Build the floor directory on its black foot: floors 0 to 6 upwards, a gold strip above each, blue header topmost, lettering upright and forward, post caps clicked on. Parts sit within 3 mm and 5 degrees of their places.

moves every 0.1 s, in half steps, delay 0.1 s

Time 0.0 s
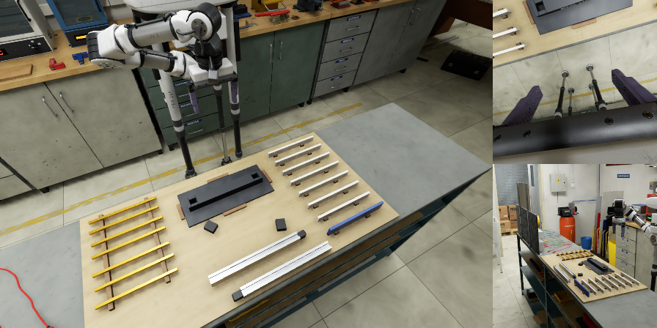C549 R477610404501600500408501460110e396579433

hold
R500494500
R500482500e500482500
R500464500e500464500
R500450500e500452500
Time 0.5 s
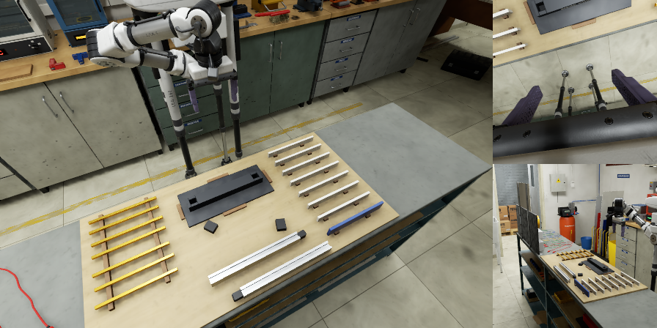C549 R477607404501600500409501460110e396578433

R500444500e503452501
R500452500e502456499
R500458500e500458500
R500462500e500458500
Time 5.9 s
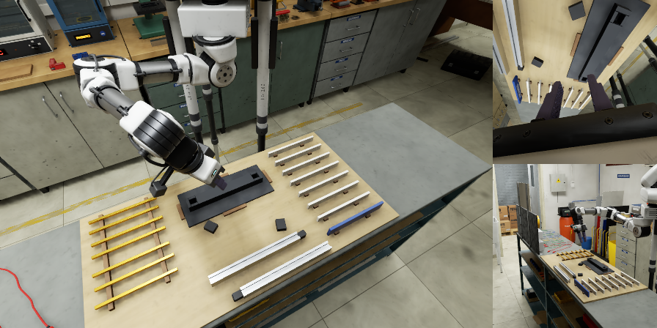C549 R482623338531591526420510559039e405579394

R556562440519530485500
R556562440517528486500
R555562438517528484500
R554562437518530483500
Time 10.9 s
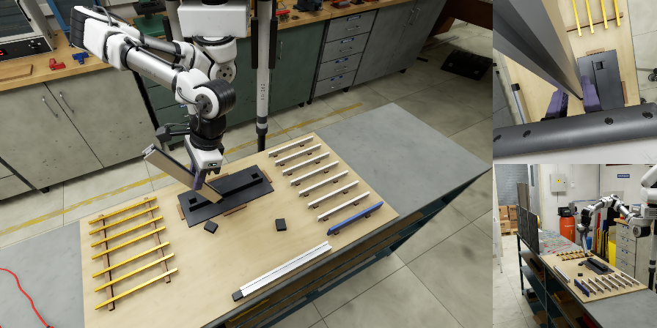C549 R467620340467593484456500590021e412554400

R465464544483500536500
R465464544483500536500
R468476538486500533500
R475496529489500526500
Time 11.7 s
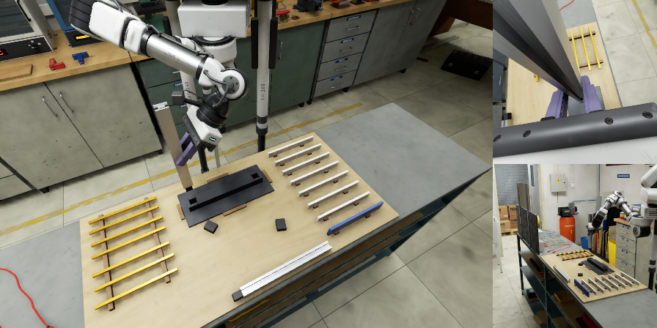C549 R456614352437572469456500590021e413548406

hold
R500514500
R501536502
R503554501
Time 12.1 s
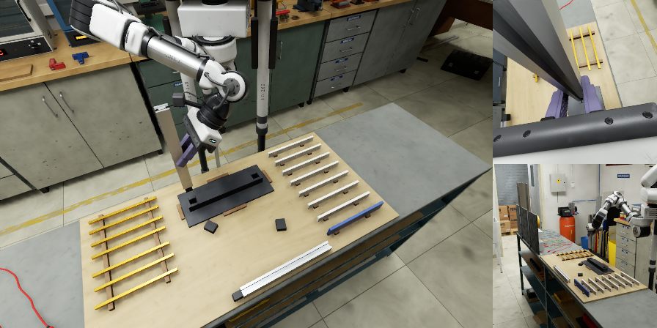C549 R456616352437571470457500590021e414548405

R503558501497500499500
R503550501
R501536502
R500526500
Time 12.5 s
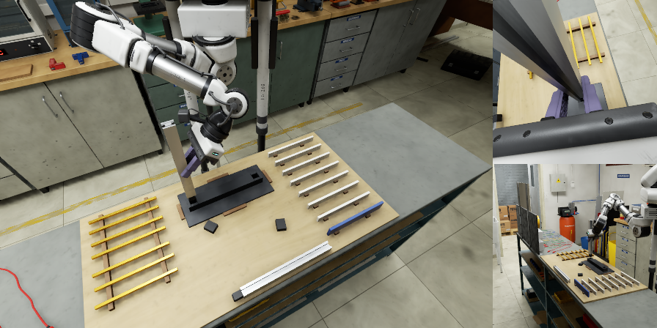C549 R457627352437571469457501590021e414553400

R500520500
R500522500
R500526500
R500526500
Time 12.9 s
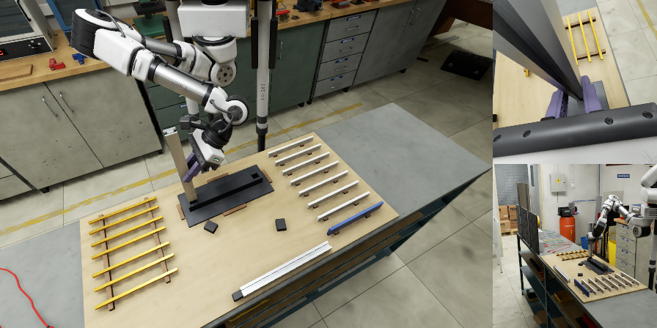C549 R456632352437571469457501590022e414555397

R500522500
R501514502
hold
hold
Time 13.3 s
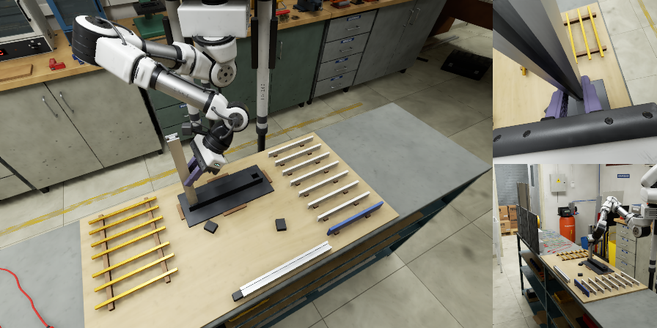C549 R456635352437571469457501590022e414558395

R500502500
hold
R500502500502500499518
R500500500
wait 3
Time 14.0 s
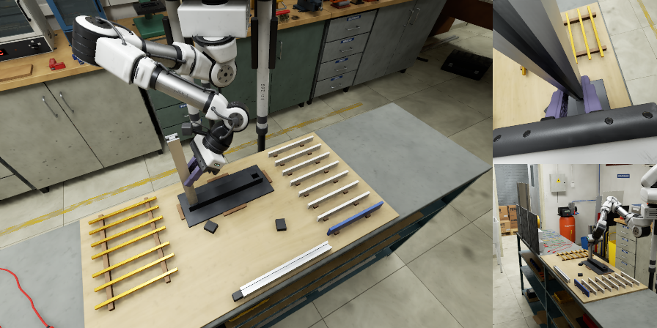C549 R456636352437571469457501590024e414558395

hold
hold
hold
hold
hold
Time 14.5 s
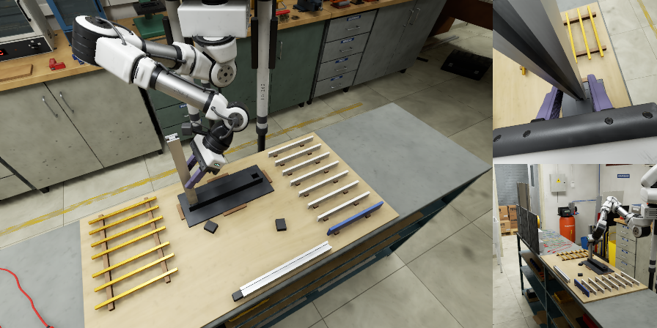C549 R456636352437571469457501590040e414558395

R512488505
R528468514
R552460520
R570466521
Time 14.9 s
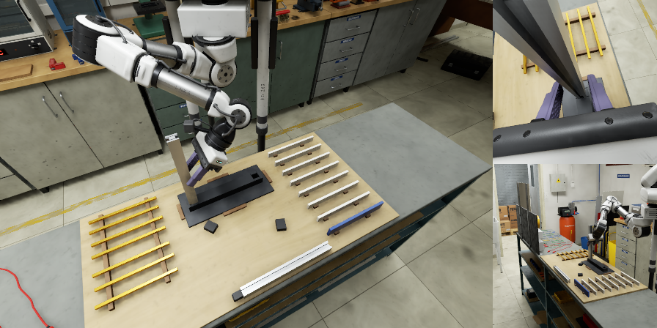C549 R459633353437571469457501590040e415557394

R587490514
R593516504
R596534494500500500500
R597540486
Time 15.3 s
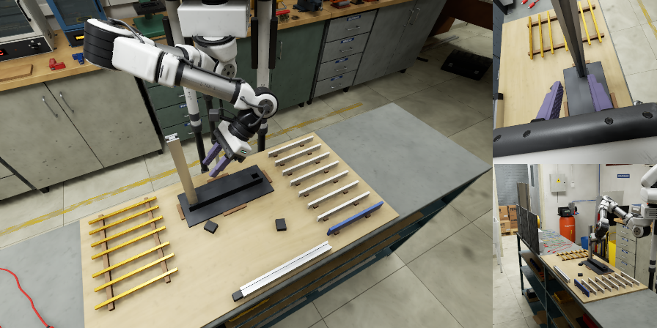C549 R476630357437571469457501590040e428556382

R596540476
R593540466
R586538454
R580536441
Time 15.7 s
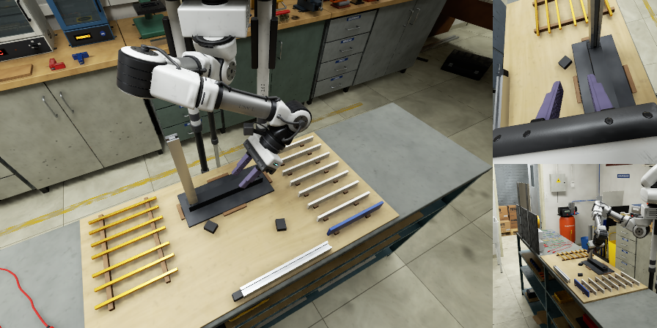C549 R496638352437571469457500590040e448564367

R568532427
R557526415
R546522407
R537518400
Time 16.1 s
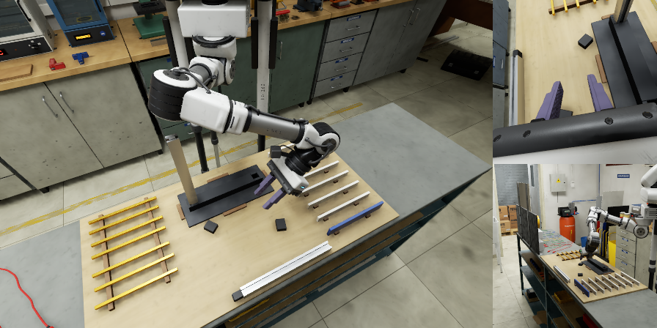C549 R510645338437571470457500590040e462573360

R535516400
R537516400
R548516408
R563516418
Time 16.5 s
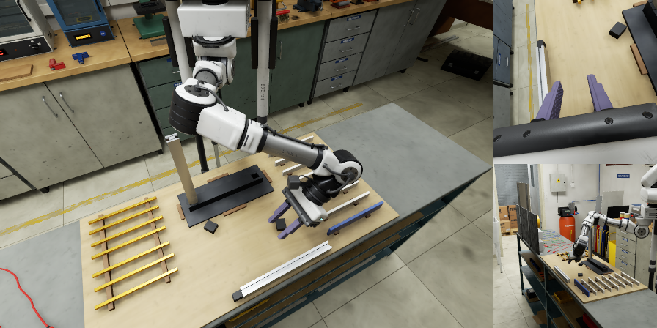C549 R519649318437571470457500590040e472580357

R573516445
R573514479
R554508498
R526504502
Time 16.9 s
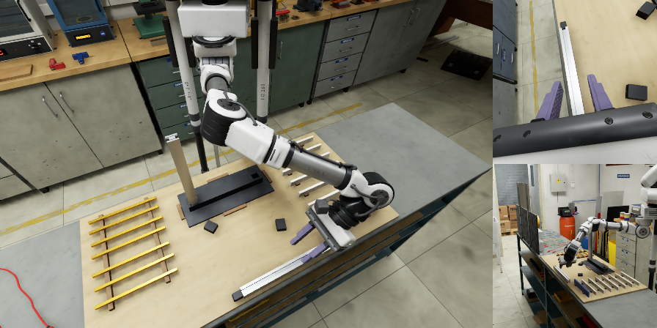C549 R533652307437571470457500590040e488588357

R504500500500498500500
hold
hold
R500514500
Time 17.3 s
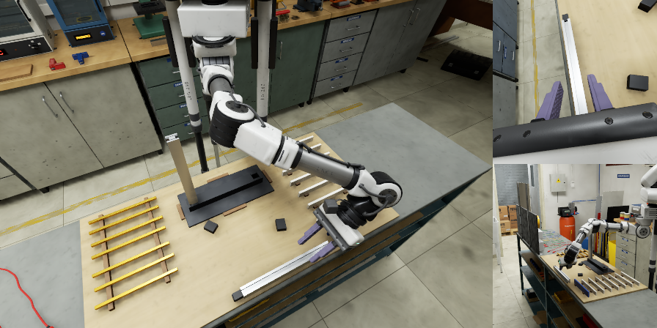C549 R536653307437571469456500590040e491589357

R499538498
R498558496
R498562496
R497552499
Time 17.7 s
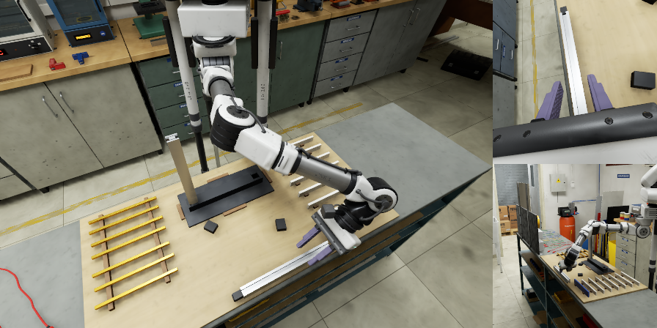C549 R536659307437571469456500590040e491593356

R500536500
R500522500500500500460
R500510500
hold
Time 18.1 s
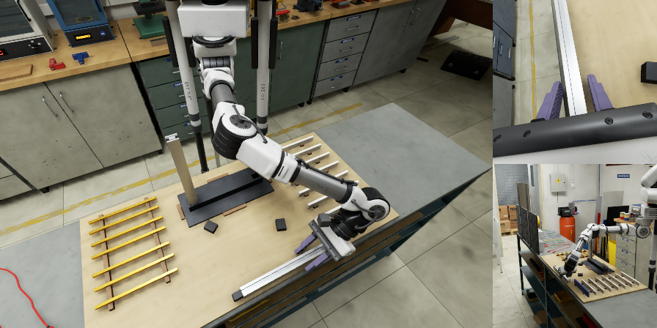C549 R536668307437571469456500590040e492598356

R500500500
hold
hold
hold
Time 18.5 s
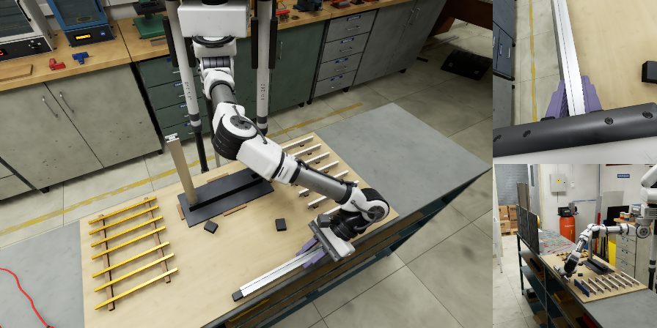C549 R536668307437571469456500590022e492598356

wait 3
R501484497501500497500
R501452493
R498420483504500491500
R496404472508500485500
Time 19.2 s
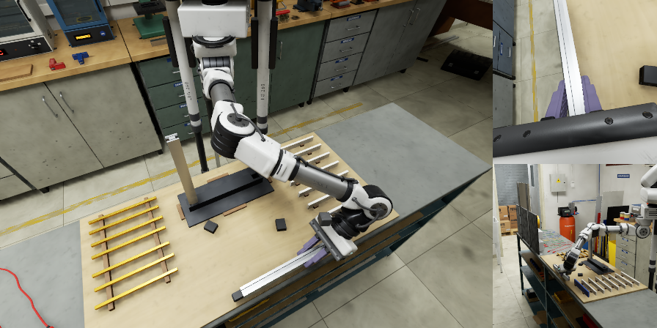C549 R536662306438573470456500590021e491596356

R494396467511500478500
R488394470512500475500
R479394482513500470500
R470396496514500467500
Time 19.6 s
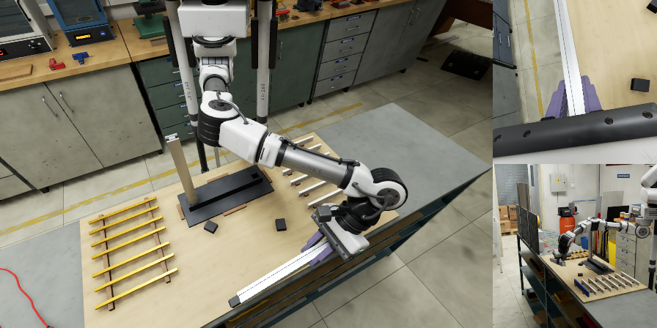C549 R534641300452584476456500590021e484587356

R462400509516500466500
R456406524517500468500
R447414537516500466500
R443422551516500466500
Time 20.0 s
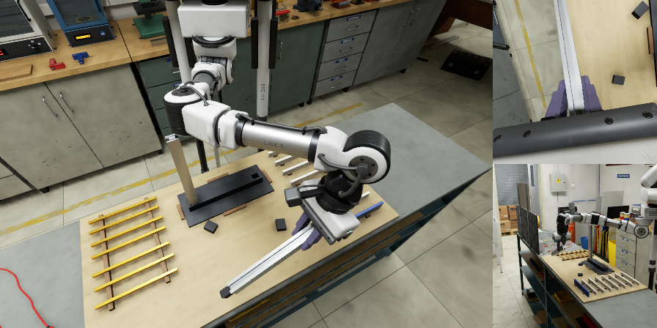C549 R526620303474596487456501590021e468580357

R437432561518502465500
R438440570518500465500
R441448577518500465500
R448454585518500465500
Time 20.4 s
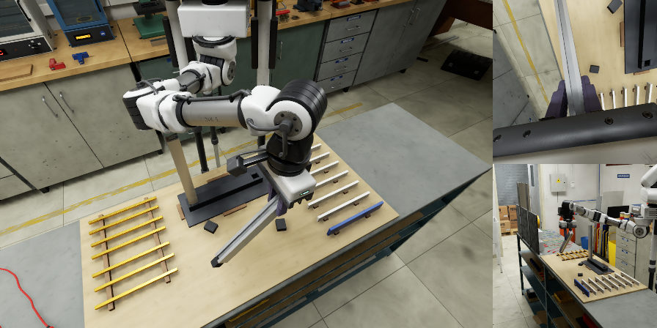C549 R513606315500600498456502590021e446580362

R458460591519500467500
R467466595518500465500
R476474599520500465500
R482480603520500465500
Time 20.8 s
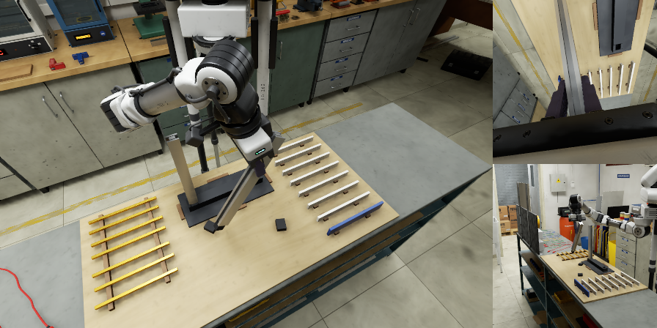C549 R505598334525596510456502590021e428588370

R493486606520500465500
R502492610520500465500
R510496615520500465500
R516502619518498465500
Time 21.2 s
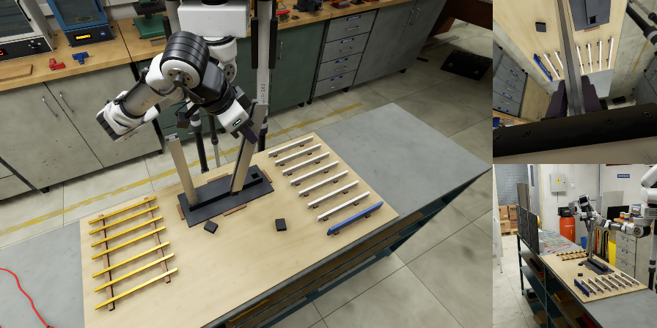C549 R503595356548585522457501590021e416601377

R517512604515498469500
R518526579514500475500
R513528550510500485500
R508516523
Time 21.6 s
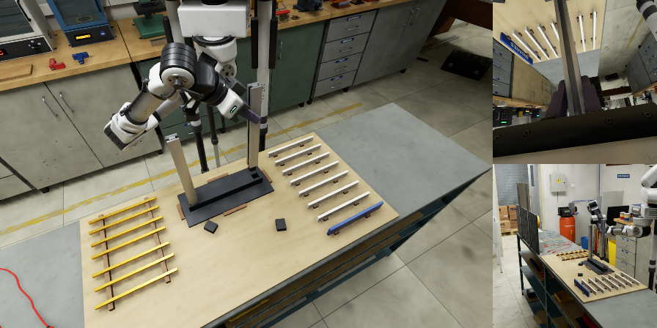C549 R506598375564571529457501590021e410618385

hold
hold
R500500500
R502514499
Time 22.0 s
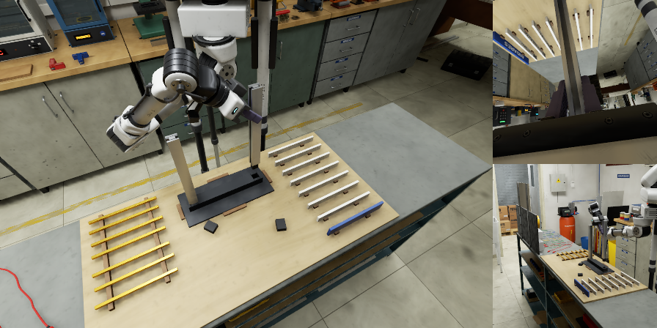C549 R507599377564570530457500590021e410621387

R503538501
R503550501
R503546501
R503534501
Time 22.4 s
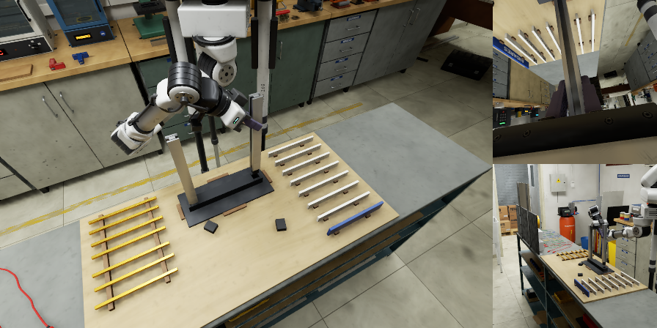C549 R507607377564570530457500590021e410626389

R500526500
R498524501
R500528500
R500528500
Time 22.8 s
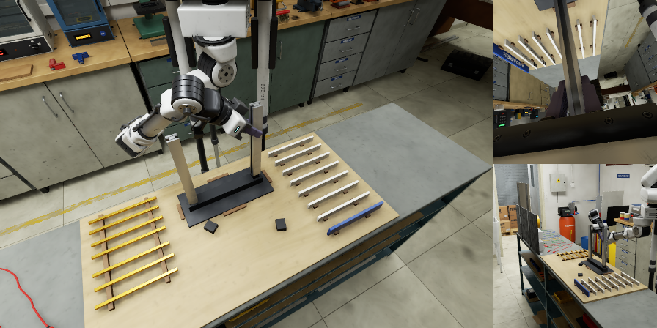C549 R507613377564570530457501590022e411632391

R500524500
R500514500
R500506500
hold
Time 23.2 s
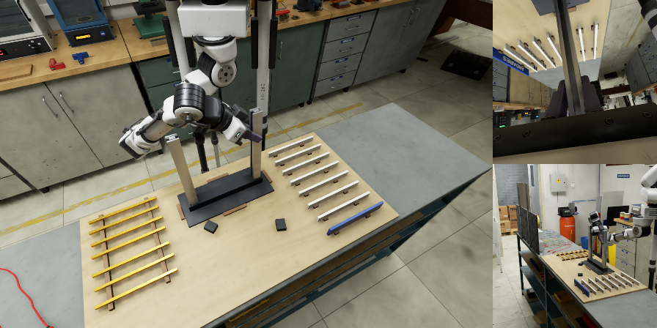C549 R507617377564570530457501590022e411636393

hold
R500504500500500500518
hold
R501502502
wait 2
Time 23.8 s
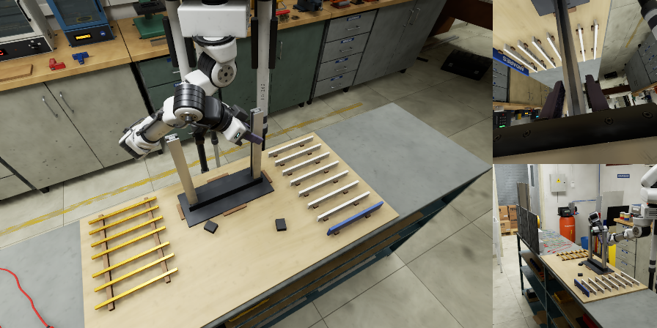C549 R507617377564570531457500590039e411636393

hold
hold
hold
hold
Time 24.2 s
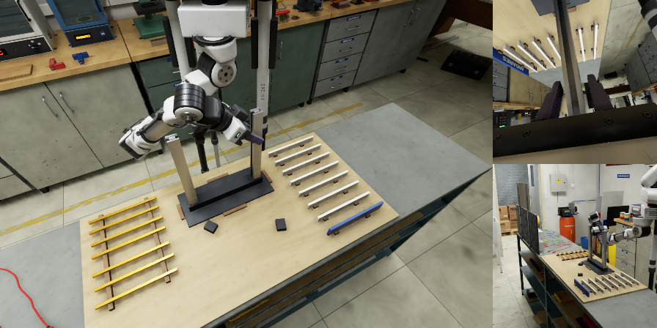C549 R507617377564570530457500590040e411636393

hold
hold
hold
R494494497
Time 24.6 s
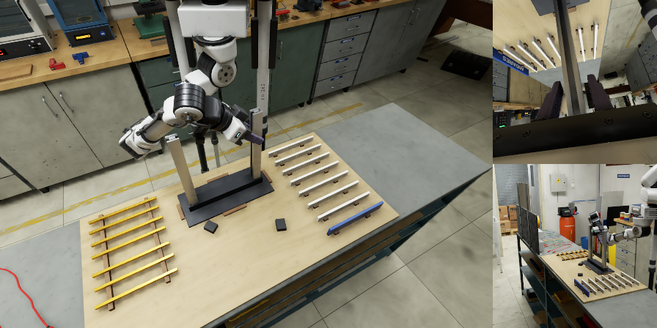C549 R507617377564570530457500590040e411636393

R477474487
R460450481
R448428480503500496500
R447412485504500491500
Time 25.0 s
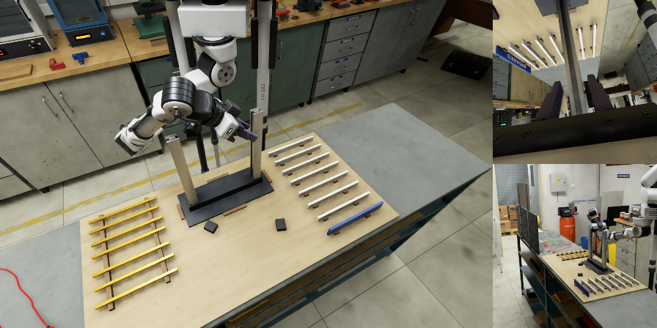C549 R503612375564570531457500590040e409632393

R457400491507500487500
R471394497507500487486
R492392498504498491500
R515400494
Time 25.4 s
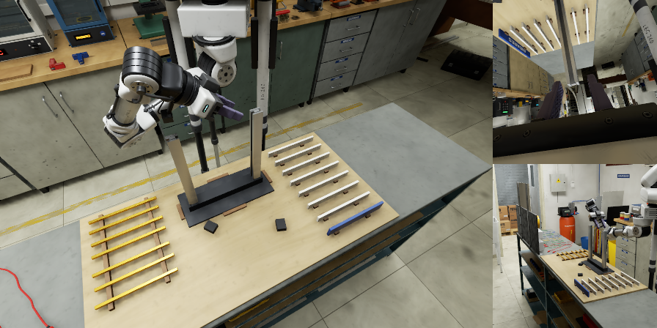C549 R494589373570563533457500590040e406622391

R550420491496500509500
R580444489493500520500
R597474486487500527500
R602496486486500528500
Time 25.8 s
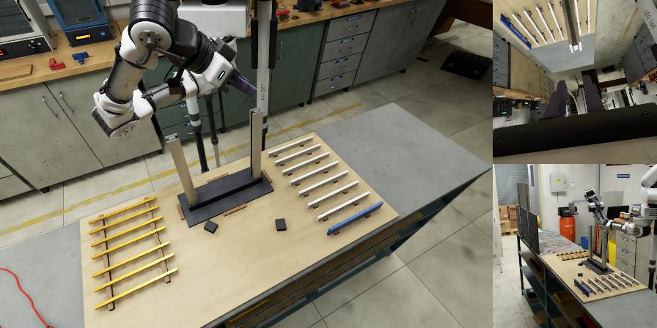C549 R505574371564570532456499590026e411602382

R602514486483500532500
R601528489483500532500
R596544494483502532500
R589558497485502531500
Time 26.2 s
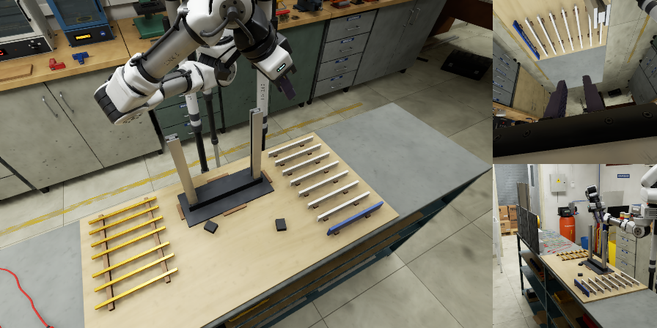C549 R526578369546586523456500590026e426583372

R578572501486500528500
R569582506486500525500
R559590509487500523500
R551596514489500522500
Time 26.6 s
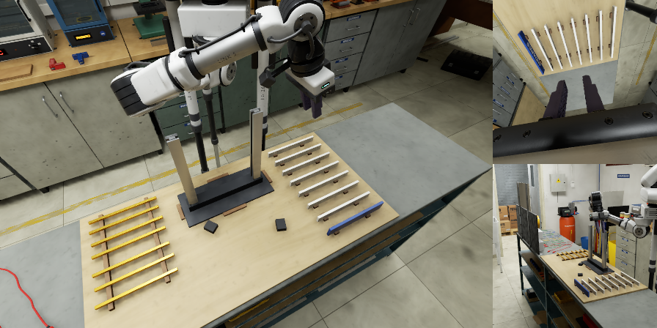C549 R542593370527595514456500590026e441573366

R543600516492500518500
R535602518492500515500
R528602519492500515500
R525604521493500513500
